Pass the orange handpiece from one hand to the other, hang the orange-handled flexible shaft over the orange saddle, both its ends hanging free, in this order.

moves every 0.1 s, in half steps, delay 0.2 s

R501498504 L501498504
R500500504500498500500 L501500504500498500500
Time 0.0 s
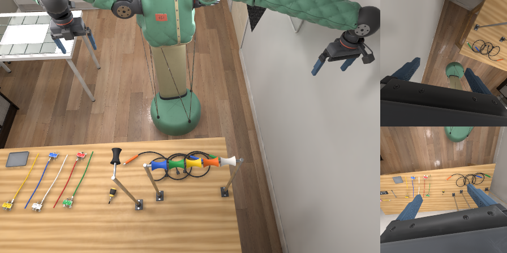C561 R389671436500600500598500519110e300628528 L633671410500600500402500481110e528623480

R496506506499496498495 L501500502501496502500
R489516511497492497500 L498500501500490504500
R480526514496488495495 L496500500500486506500
R469538519495482493500 L493502498499480509500
R459550522495478491493 L492502497500474511500
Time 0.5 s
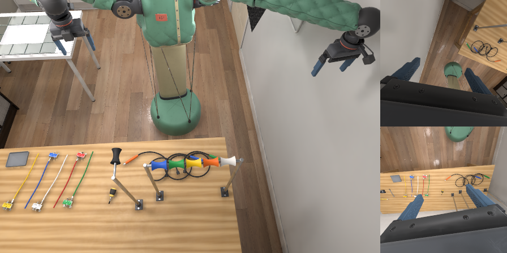C561 R387674437502600499597499524100e298631528 L633672410498600500403498476110e528623480

R454562524494474490500 L492502495500468511500
R452568527491470488500 L491504493501466513500e526518490
R456570525491470488493 L490504491501466513500e525514493
R465572520491472488500 L491504493501466513500
R474576516491472488495 L491506493501466513500
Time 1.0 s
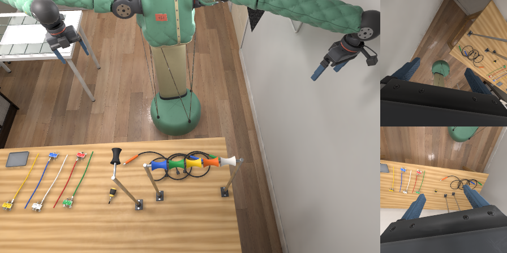C561 R375689442512599494589492545086e283659532 L630673407489599499413490452110e531625479

R483584511491470487500 L493506492499466513500
R492590507490470485495e492672497 L492506490499464515500e514516492
R501596504489472483500e503650507 L490504491499464515500e517512494
R508602499488472481496 L490504491499462515500e515512494
R516602496486472482500 L488502492501462515500e510514494
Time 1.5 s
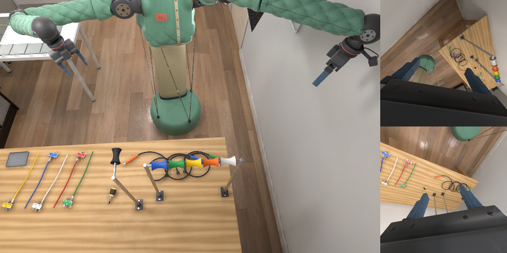C561 R370711444526596490573487567076e275707532 L627674404478597494434481428110e534627478

R519604495486472482496 L488502490501462515500e510514492
R519606495486472482500 L488504490499462515500e507514491
R519602493486472482496 L489506489499464513500e505512492
R521606492486472482500 L491506488499462513500e503512492
R520600490488472485496 L491502488501462513500e503510492
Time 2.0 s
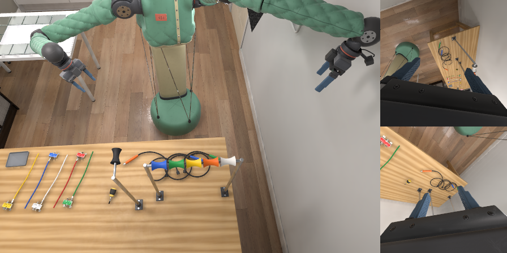C561 R373739442545589488551485584064e280743538 L623676401469594486465475410110e535627478

R523602487489472489500 L491502488499462515500
R527598481490472495500 L488502485499464515497
R531596475490470502500 L485502473498464516500
R533594468490470508496e514510454 L482498460496464517492
R532590462492470512500e519508437 L478492444493466520500
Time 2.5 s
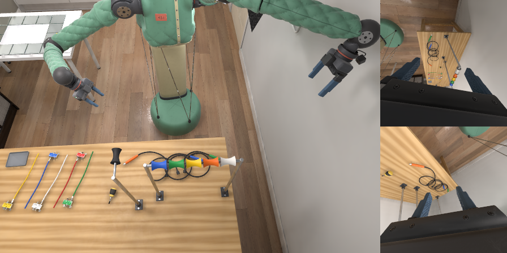C561 R379766438556583493527490596060e287762544 L620677396464590475499473404107e533627478

R536588460491470516500e528514427 L476488432491468521492
R537586458491470521500e537526419 L471482415486470520500
R537586456492470523496e550542419 L467478403483470522492e517518489
R536586454492470523500 L462476395481470522500e518522486
R536584454491470521500 L463474392481472522493e520526484
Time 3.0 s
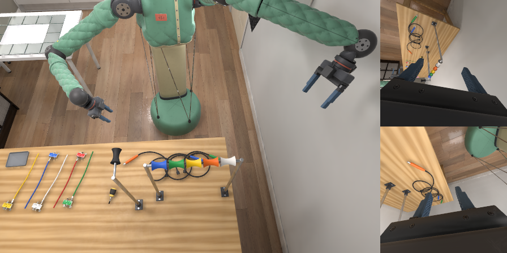C561 R388790427545589502500498600052e291765530 L613675378459581457532469411086e534628477

R538586455489470521500 L462474390479472523500e518534480
R538586455489470521496 L461472388479470523491e519538478
R538584453491470521500 L464474390479470523500e519542476
R537586451492470523500 L464472390479470523492
R537586451490470523500 L466472389479470523500e513568461
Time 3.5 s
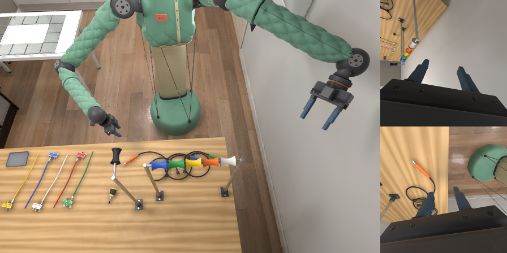C561 R397814415527596505473503596048e305776514 L603670349458564435560466428070e536631475

R538584453489470521497 L466472391481472522494e515578460
R535576457492472518500 L467478397482474520500e523574465
R531568463492474518500 L469476409481476518495e530564471
R523554472492480514500 L477480430485478517500e533562474
R519540478494486511500 L482482447488482513500
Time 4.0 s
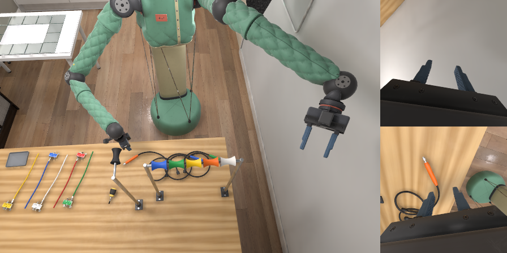C561 R406836402508600503448501585045e320784500 L594664320466545417581470450051e536642469

R513526484497490508500 L487484466490488508500
R509514490498494505500 L493488481493492505500
R506506498499496503500 L500494494
R503500501498498501500
R500496500
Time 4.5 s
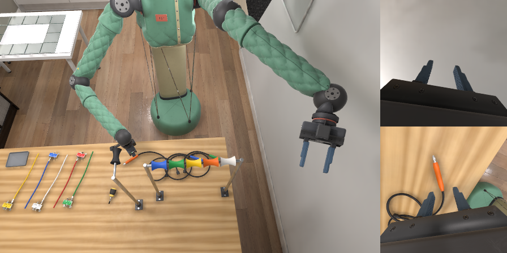C561 R410845397500600501439499579045e328787494 L590661308472535411589475462051e537647467

L502496506
hold
hold
R501494504
hold
R501494504
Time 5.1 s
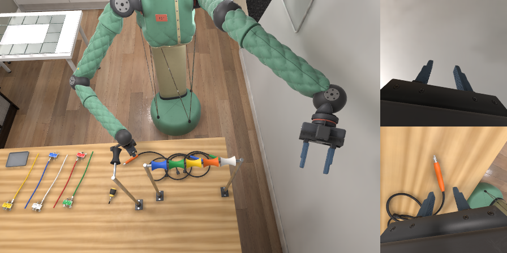C561 R410845396500600500438500579045e328787494 L590661307472535411589474462051e538648466

hold
hold
Le528542485
Le523554481
Le519564478
Le519570476
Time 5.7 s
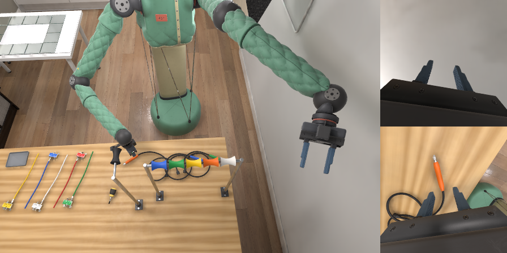C561 R410845397500600500438500579045e328787494 L590661308472535411589474463051e537649466

Le521568477
Le526566477
Le529564480
Le532562483
Le537562484
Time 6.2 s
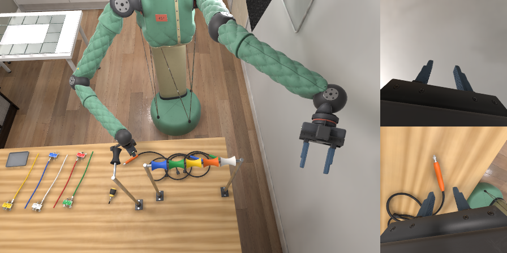C561 R410845397500600500438500579045e328787494 L590661307472536411589474462051e533658462

Le538558487
L504498505e542558488
Le544554492
Le547552493
Le551550493
